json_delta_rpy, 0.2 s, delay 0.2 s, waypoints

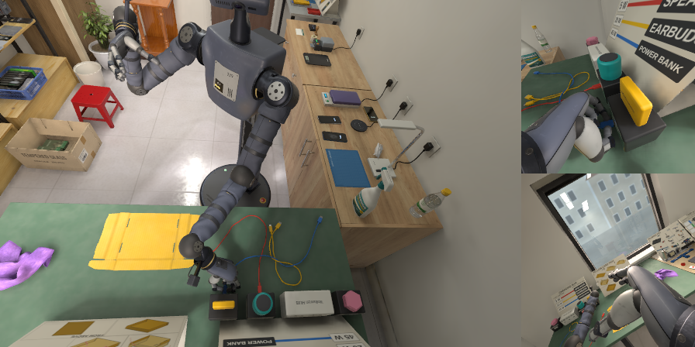R 378 -105 484, -4 93 -36, 99 10 14, 96, tips 15 -12 123, 21 106 124, 4 106 125, -13 107 122, -28 104 102. L 595 483 33, 33 31 -89, 69 -73 0, 2, tips 15 -34 106, 19 -58 109, 7 -45 62, -10 -43 56, -22 -42 51. Base. Camera 689 572 917, -51 -29 -81, -64 76 13

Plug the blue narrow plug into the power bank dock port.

{"right": {"position": {"x": 0.0, "y": -0.1, "z": -0.1}}, "left": {"position": {"x": -0.5, "y": -1.4, "z": -0.6}, "rotation": {"roll": -0.1, "pitch": 0.1, "yaw": 0.0}, "grip": 0.06, "thumb": {"thumb_x": 0.0, "thumb_y": 3.0, "thumb_z": 0.5}, "index": {"index_x": 0.0, "index_y": -3.1, "index_z": 0.0}, "middle": {"middle_x": 0.0, "middle_y": 0.8, "middle_z": 1.0}, "ring": {"ring_x": -0.3, "ring_y": 0.2, "ring_z": -1.0}, "little": {"little_x": 0.3, "little_y": 0.1, "little_z": 0.2}}, "base": {"forward": -0.1, "left": 0.0, "turn_left": 0.0}}
